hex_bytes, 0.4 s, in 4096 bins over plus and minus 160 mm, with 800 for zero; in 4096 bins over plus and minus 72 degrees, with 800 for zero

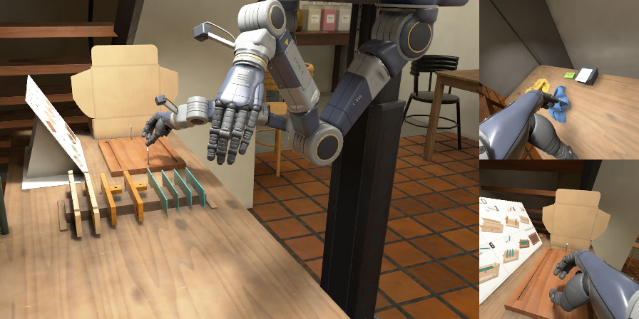R -282 458 1448, -61 79 6, -28 -29 92, 26, tips 15 26 124, 24 67 125, 6 67 125, -10 40 66, -21 39 60. L -24 256 793, -15 99 4, 18 -2 98, 96, tips 15 12 123, 21 -106 124, 4 -106 125, -13 -107 122, -28 -104 102. Base. Camera 1328, 1 34 94, 100 -3 0

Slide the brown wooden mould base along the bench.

7AA7C68A680080C804CDD7FF8227FF8007F17FF8007F980080180C80280E7FF805800800800800800800000800800800800800800800800800800800800800800800800800800
